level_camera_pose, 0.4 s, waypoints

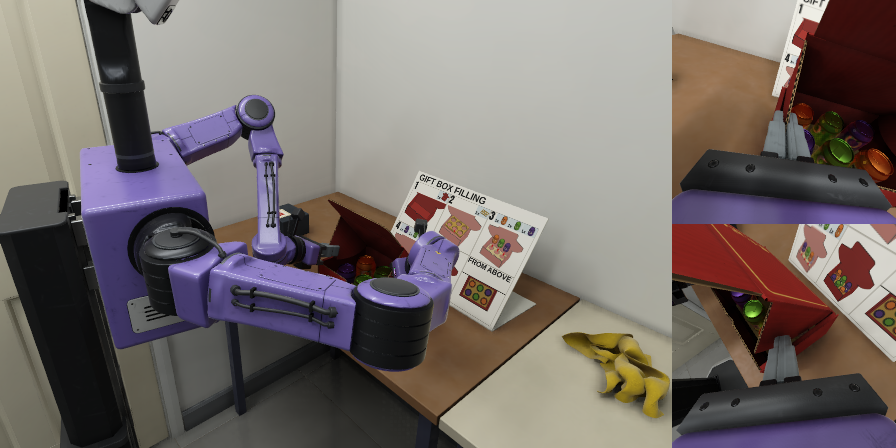R 158 564 878, -13 71 70, 98 0 18, 0. L -4 582 1053, 69 34 64, 69 -6 -72, 6. Base. Camera 1565, 0 43 90, 100 -1 0
R539641469487571570598500518000 L499645513569534564569494428006 B500500500

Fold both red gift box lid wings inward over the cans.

R541640467488571570599500517000 L499646513569534564569495428000
